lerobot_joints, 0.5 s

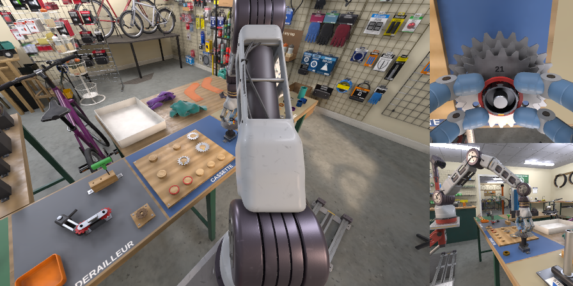R joints 44 50 81 0 50 46, 696 -461 110, 0 0 -100, -1 -100 0, 25, tips 19 -22 130, 18 19 130, -18 19 130, -18 -20 130. Torso joints 515. Base. Camera 212 132 631, 54 -52 -67, -70 -72 0
{"j1.pos": 44.2, "j2.pos": 49.9, "j3.pos": 80.6, "j4.pos": -0.2, "j5.pos": 49.6, "j6.pos": 46.4, "grip.pos": 20, "thumb_x.pos": 18.5, "thumb_y.pos": -22.0, "thumb_z.pos": 129.7, "index_x.pos": 18.4, "index_y.pos": 18.9, "index_z.pos": 129.8, "middle_x.pos": -18.4, "middle_y.pos": 18.9, "middle_z.pos": 129.8, "ring_x.pos": -18.4, "ring_y.pos": -20.3, "ring_z.pos": 130.5, "t1.pos": 514.6, "forward.pos": 0.0, "left.pos": 0.0, "turn_left.pos": 0.0}

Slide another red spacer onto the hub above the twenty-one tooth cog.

{"j1.pos": 44.2, "j2.pos": 50.6, "j3.pos": 80.8, "j4.pos": -0.2, "j5.pos": 48.8, "j6.pos": 46.4, "grip.pos": 8, "thumb_x.pos": 18.5, "thumb_y.pos": -20.8, "thumb_z.pos": 129.4, "index_x.pos": 18.4, "index_y.pos": 15.6, "index_z.pos": 128.6, "middle_x.pos": -18.4, "middle_y.pos": 15.7, "middle_z.pos": 128.5, "ring_x.pos": -18.4, "ring_y.pos": -15.9, "ring_z.pos": 128.5, "t1.pos": 514.6, "forward.pos": 0.0, "left.pos": 0.0, "turn_left.pos": 0.0}
